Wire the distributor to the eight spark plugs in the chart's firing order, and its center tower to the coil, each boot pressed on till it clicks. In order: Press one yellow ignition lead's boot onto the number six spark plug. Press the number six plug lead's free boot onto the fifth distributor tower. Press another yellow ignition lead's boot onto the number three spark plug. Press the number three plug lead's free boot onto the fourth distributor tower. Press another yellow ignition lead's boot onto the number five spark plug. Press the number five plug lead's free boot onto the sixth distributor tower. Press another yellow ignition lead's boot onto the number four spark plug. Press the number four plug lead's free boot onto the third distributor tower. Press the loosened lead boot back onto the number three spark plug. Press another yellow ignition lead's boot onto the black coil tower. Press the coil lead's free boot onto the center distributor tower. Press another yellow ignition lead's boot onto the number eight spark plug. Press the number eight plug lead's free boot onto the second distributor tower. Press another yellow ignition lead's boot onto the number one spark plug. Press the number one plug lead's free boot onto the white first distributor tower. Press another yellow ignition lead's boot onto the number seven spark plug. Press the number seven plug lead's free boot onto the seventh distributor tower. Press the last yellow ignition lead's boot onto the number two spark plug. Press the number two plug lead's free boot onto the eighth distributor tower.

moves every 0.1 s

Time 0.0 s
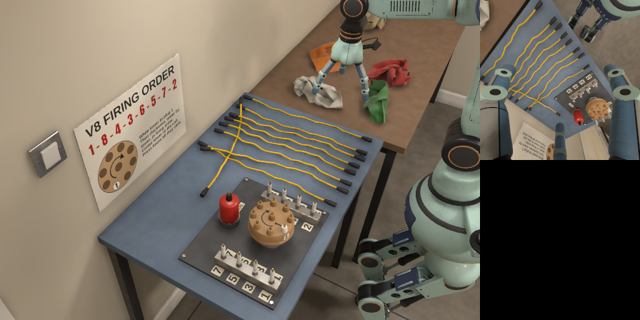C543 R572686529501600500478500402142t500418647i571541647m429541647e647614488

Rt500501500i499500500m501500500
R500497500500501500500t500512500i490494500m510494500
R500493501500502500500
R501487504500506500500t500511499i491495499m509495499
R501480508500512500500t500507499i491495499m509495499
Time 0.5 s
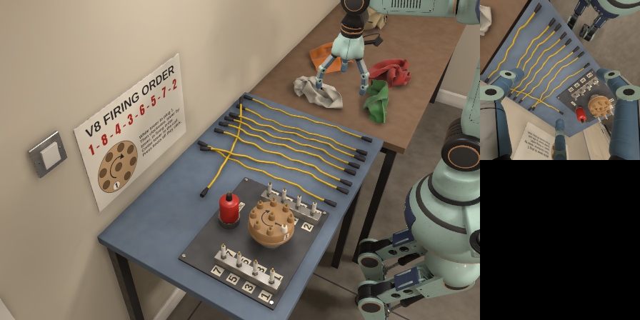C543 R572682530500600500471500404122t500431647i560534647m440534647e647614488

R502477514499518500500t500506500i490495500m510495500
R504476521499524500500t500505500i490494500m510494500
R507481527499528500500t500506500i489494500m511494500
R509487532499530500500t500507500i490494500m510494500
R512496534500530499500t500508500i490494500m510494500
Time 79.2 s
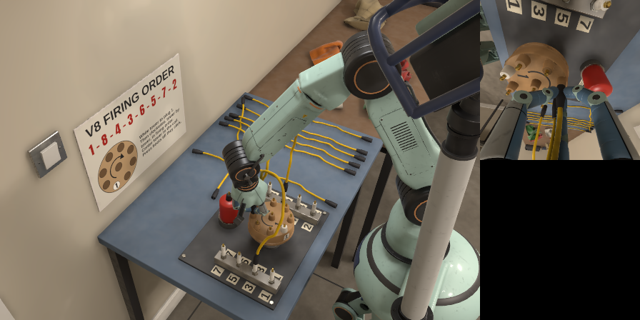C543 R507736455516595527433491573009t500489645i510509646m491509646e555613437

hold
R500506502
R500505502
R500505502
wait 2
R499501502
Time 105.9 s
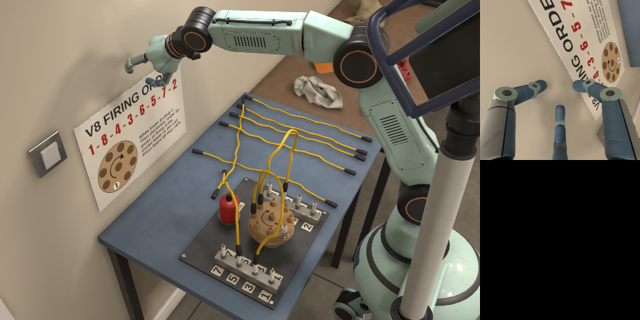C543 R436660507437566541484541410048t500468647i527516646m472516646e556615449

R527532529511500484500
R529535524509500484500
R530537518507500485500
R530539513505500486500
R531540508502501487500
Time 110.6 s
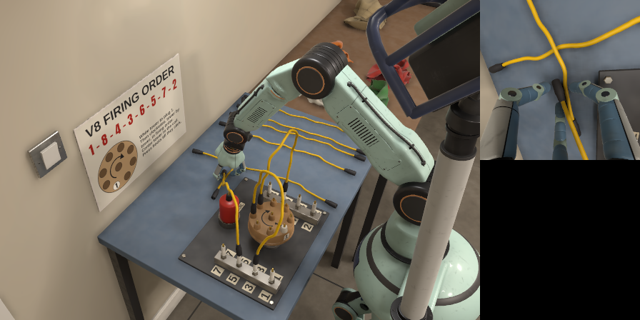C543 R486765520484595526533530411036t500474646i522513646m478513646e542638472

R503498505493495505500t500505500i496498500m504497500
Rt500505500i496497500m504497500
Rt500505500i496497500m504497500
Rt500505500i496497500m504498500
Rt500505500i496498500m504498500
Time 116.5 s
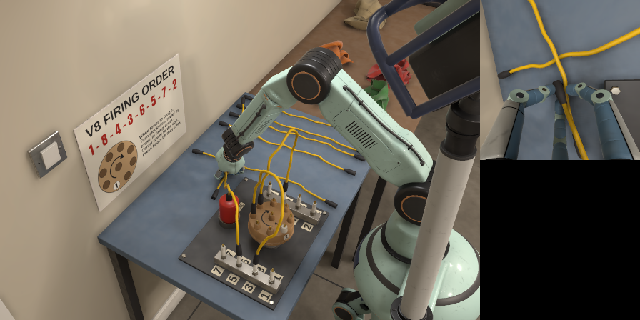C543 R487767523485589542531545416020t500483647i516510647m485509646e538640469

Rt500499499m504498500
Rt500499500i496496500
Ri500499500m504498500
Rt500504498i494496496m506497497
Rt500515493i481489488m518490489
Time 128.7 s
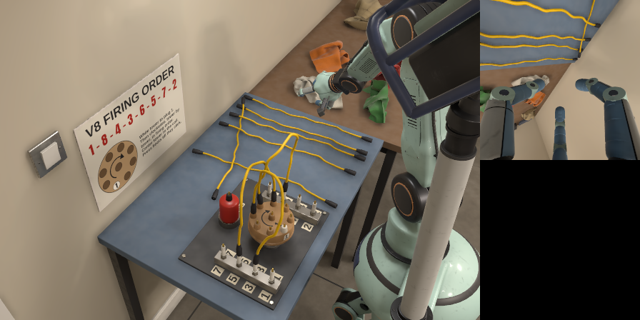C543 R561716559473571565444433549056t500464646i531518646m469518646e588607461

R545522490486528499500
R541523482484527501500
R536522478483526502500
R533521475483526503500
R527519470482525504500
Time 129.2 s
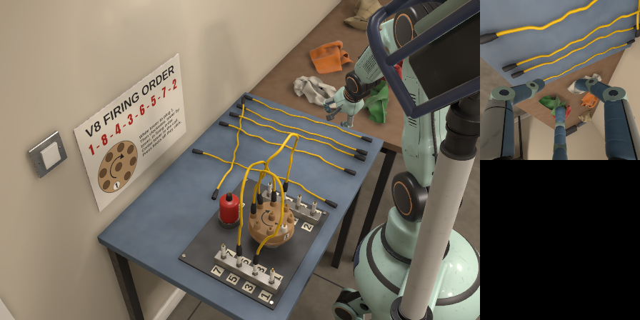C543 R583729547500588548482453586056t500464646i531518646m469518646e589607463

R522519466482525504500
R515517464482524505500
R511516465481523507500
R509523475481523507500
R508531488481521506500
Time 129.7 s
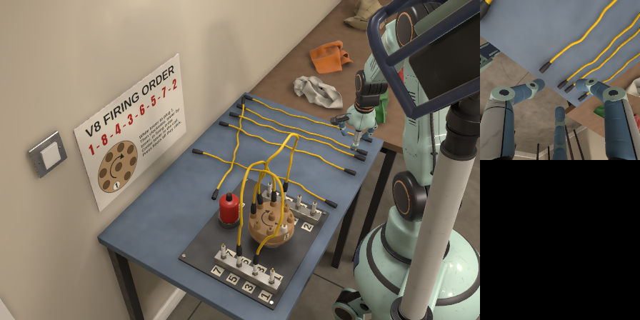C543 R592740527503599514529486595056t500464646i531518646m469518646e591609467

R507534496483517505500
R504532498488513505500
R502526498493509503500
R502521499496505502500
R501515500498502501500
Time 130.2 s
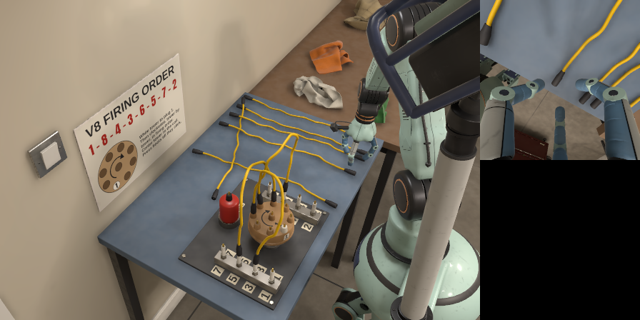C543 R594755525496600493550508586056t500464646i531518646m469518646e592619485

R500509501
R500504500
hold
R500500500
hold
hold
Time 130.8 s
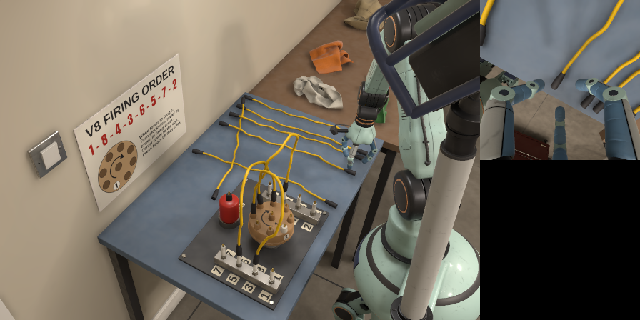C543 R594758525496600493550508586056t500464646i531518646m469518646e592621487

hold
R500503500t500505500i496497500m504498500
R500506500500501500500
R501511500500502500500m504498500
R501514500500502500500t500504500i496498500m504498500
R501515500500502500500t500504500i496498500m504498500
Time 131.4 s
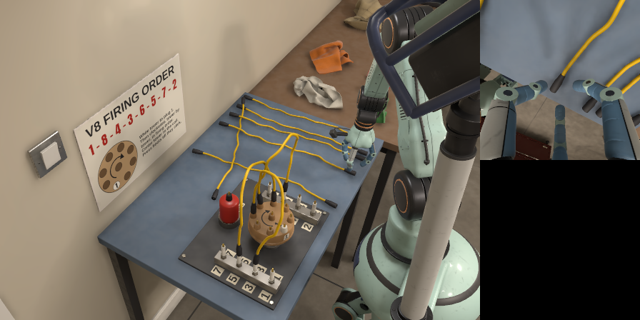C543 R594762525496600493552509585046t500469646i527516646m473516646e592623490

R500514500t500504500i496498500m504498500
R500513499t500504500i496498500m504498500
R500512499t500504500i496498500m503498500
R500509499t500504500i496498500m503498500
R499507499t500504500i496497500m503498500
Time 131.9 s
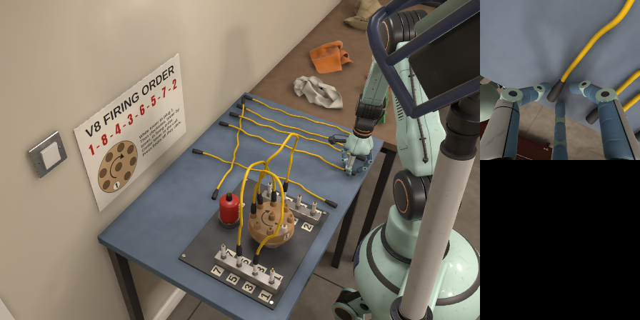C543 R594769525495600493553508584034t500476646i521512646m478513646e592627495

R500506499t500504500m503498500
R500508499t500504501i497498501m503498501
R499509499t500504500i497498501
R499510498t500505500i497499501m503499501
Rt500501499i497499501
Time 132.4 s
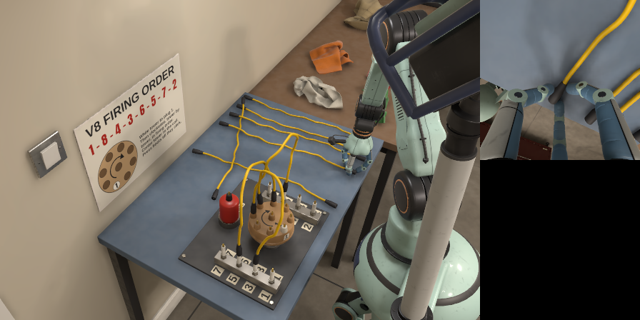C543 R594769526496600494553507585024t500481647i518509645m481510645e592628495

Rm498502501
Rt500509496i491496496m509496497
Rt500519491i480490489m520490490
Rt500526485i473485481m528485482
Rt500523487i477485483m523485484
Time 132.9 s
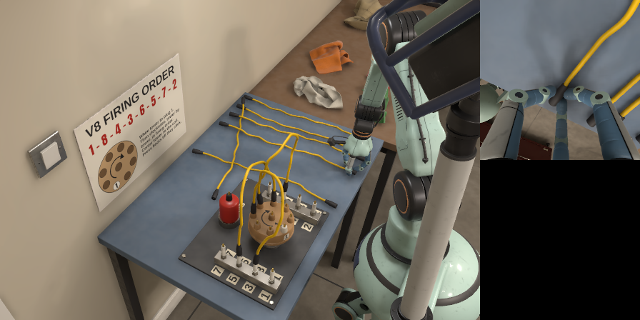C543 R593770525495600493553508585010t500485644i506510641m493510641e591628496

Ri484484486m516485487
hold
hold
hold
hold
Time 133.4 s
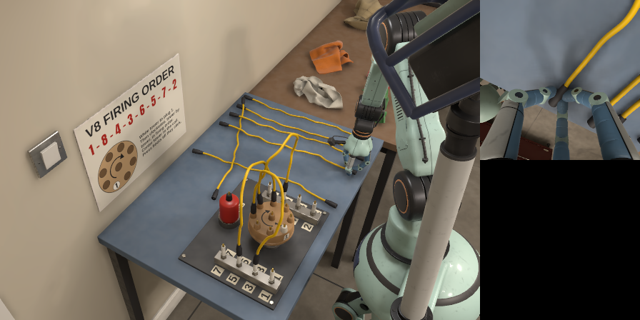C543 R593770525495600492553509584007t500486644i505508640m494508640e592629496

hold
hold
hold
R501501501
R501495501
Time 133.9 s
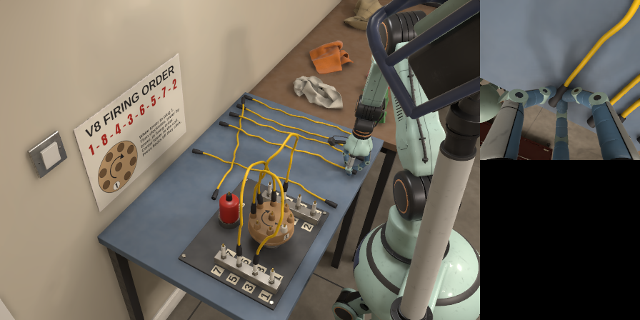C543 R594770525495600492553509584007t500485644i505508640m494507640e592628496

R500482500499499502500
R499468498497498505500
R497459495495496508500
R494454493493494512500
R491452489491491517500
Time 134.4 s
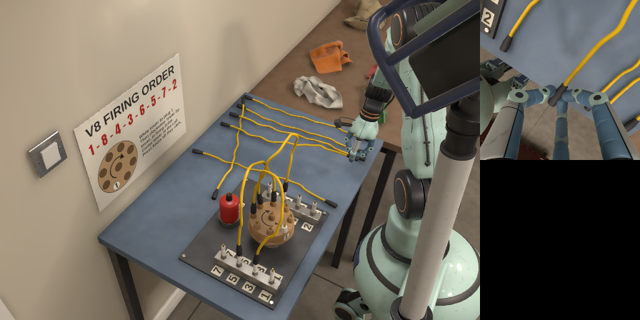C543 R591750522481597483544524587007t500484645i505508641m495507640e595619485

R487453484491488521500t500524486i485486488m514488489
R483456479492487524500
R480460476493486526500
R477464474494485527500
R475468472496485528500
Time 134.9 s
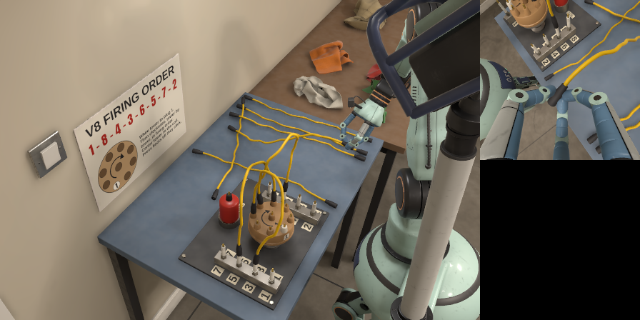C543 R579727509447577464504545589008t500484645i506509641m495508640e600613477

R474472470497486529500
R473474469498486530500m513486489
R471479468500487530500
R469483467500488529500
R471488469500489527500
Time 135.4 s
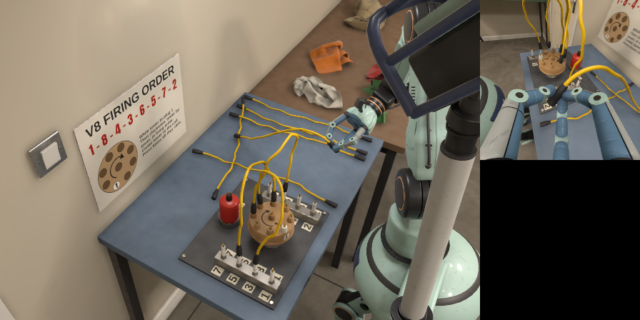C543 R563713492426542448460534585008t500484645i505508641m494508640e599614478

R475493473500491523500
R482497480500494517500
R488500488499496511500
R494500494
hold
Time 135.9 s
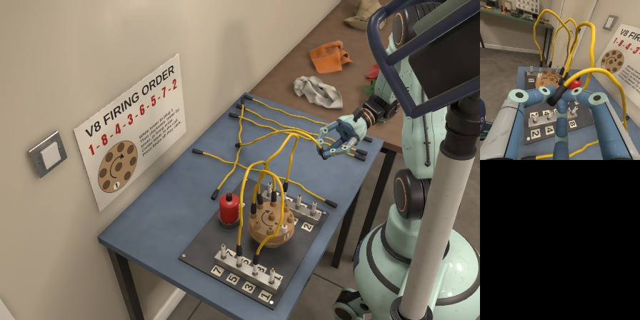C543 R555712484423525442447524581008t500484645i505508641m494508640e596618484

hold
Rt500525485i486485488m513486489
hold
hold
B500497500
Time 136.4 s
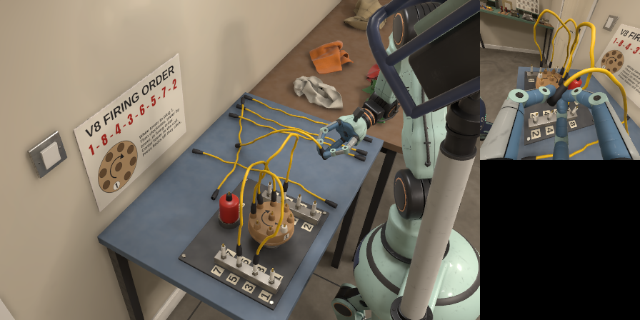C543 R555712484423525442447524581008t500484645i505508641m494508641e596618484

B499492500
B499486500
R501500501500499501500 B499480500
B499475500
Rt500525484i487485488m512486489 B498471500
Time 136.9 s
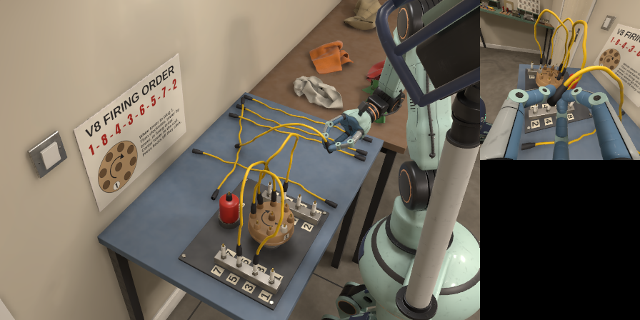C543 R560712491423525441446523581008t500484645i505508641m494508641e600618492

R501500501 B498468500
B498466500
B498465500
B498466500
B498467500
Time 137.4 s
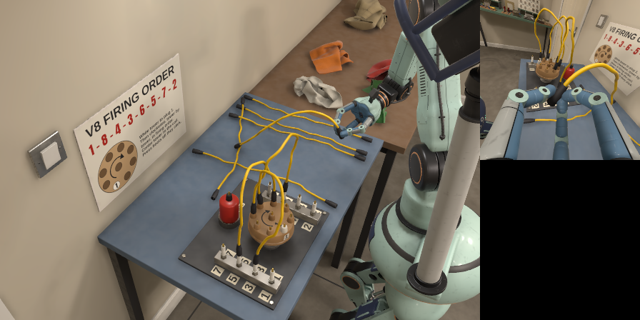C543 R571712506423525441446523581008t500484645i505508641m494508640e611618507

B498469501
Ri487485489m511485490 B498473501
B499477500
B499482500
B499488500
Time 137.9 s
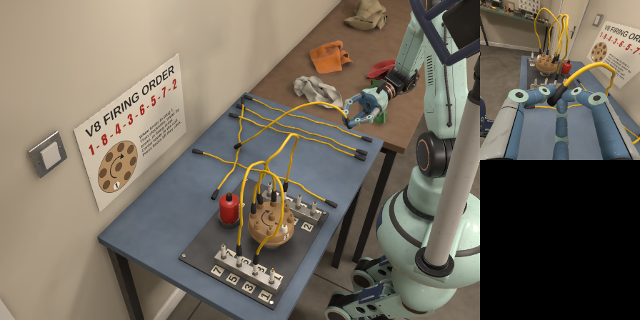C543 R579712519423525441446524581008t500484645i505508641m494507641e619618518

B500494500
hold
hold
hold
hold
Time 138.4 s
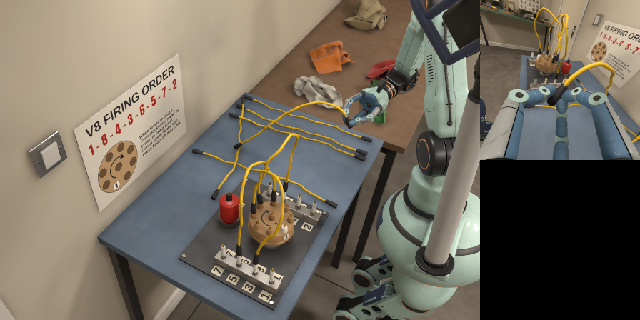C543 R579712519423525441446523581008t500484645i505508641m494507641e620618520

hold
hold
hold
R499500499
R496502496500499503500t499526483i488485489m511485490
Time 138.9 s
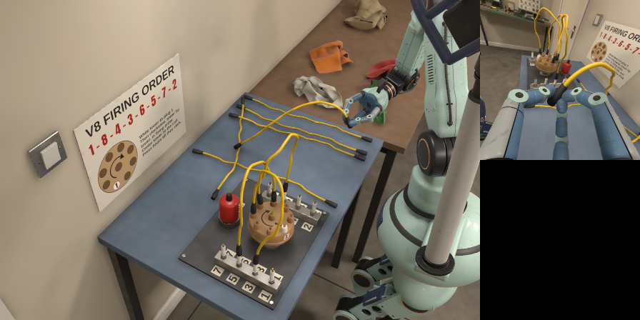C543 R579712519423525441446523581008t500484645i505508641m494507641e620618520

R492503492501498506500
R485506487501496510500
R479510480501494513500
R473514475502492516500
R469517471502491517500
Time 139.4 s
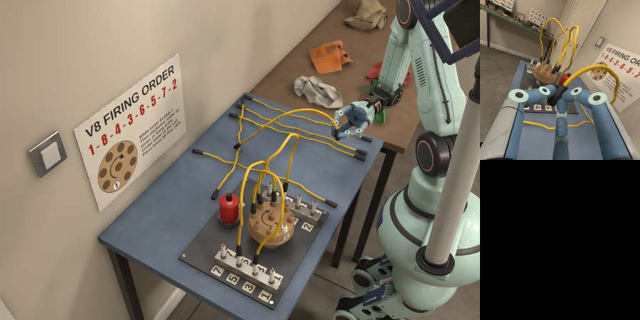C543 R568717508426508433433506574008t500484645i505508641m494507641e612626528

R467520469502489514500
R466522469502487511500t499526483i489485490m510485490
R468524470501485508500
R469525471500483505500
R472525473500484503500
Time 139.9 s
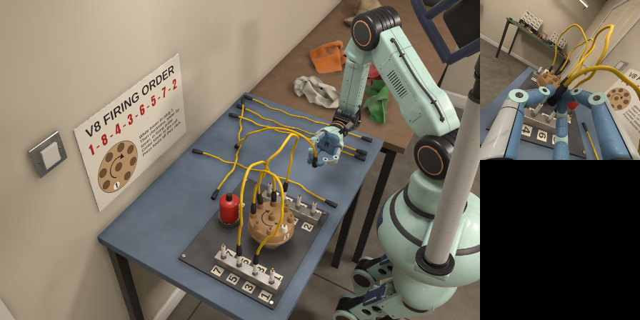C543 R552728493445498416417493555008t500484645i505508641m494507641e588643532

R476523474500487501500
R482521477500491501500
R487518481500494501500
R491514485
R494511489501499500500
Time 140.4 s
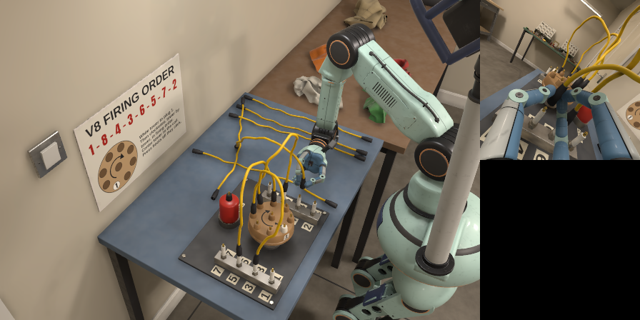C543 R543739481460497409409492540008t500484645i505508641m494507641e572655529

R497507493
R499503496
R500502498t499527483i490485491
hold
hold
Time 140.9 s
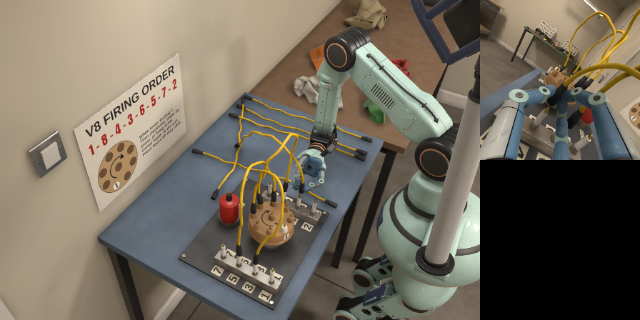C543 R542741479460497408409491540008t500484645i505508641m494507641e570656528

hold
hold
hold
hold
R500501501
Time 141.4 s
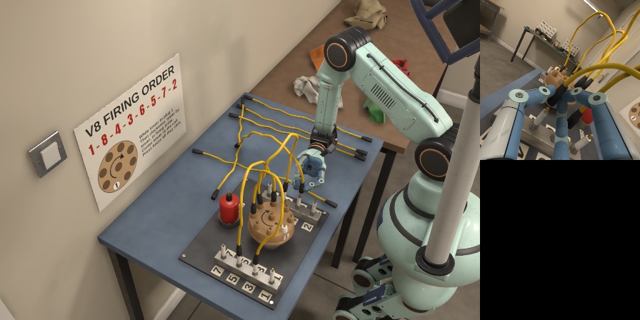C543 R542741479460497408409491540008t500484645i505508641m494507641e570656528

R500502502501500500500
R500503502501500501500
R500503502501500501500
R500504500
R499505499t499527482i491485491m509484491
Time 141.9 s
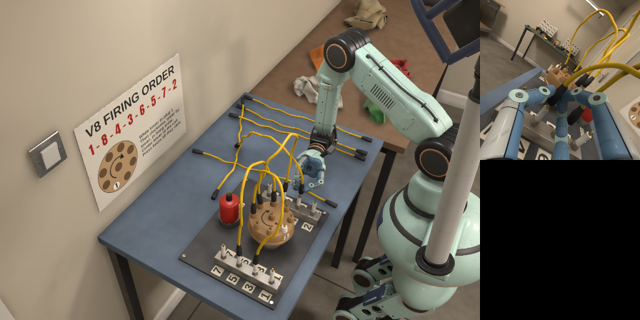C543 R542742480460498408409490540008t500484645i505508641m494507641e570657529

R498504498
R497503498
R498503498
R499503498
R499503499
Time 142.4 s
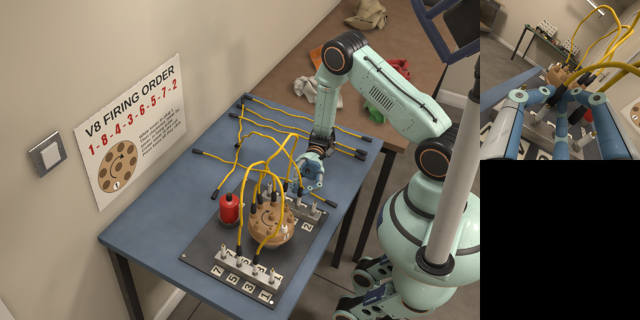C543 R541744479460498408409490540008t500484645i505508641m494507641e569659528

R500504500
R500506500
R500509500
R500511500
R500511500501500500500
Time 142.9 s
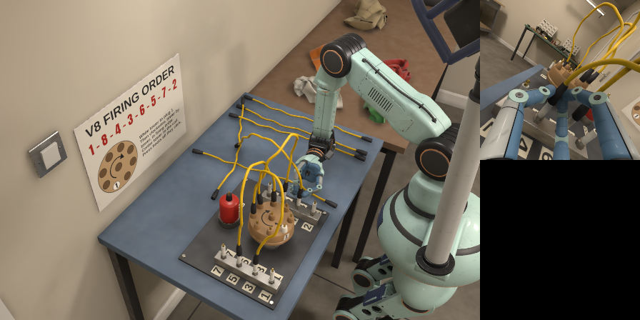C543 R542747479460498408409490540008t500484645i507508642m495508640e569662529

R500508500t500523487i483486486m513488488
hold
R499505500
R499503500
R499503500
R499503500
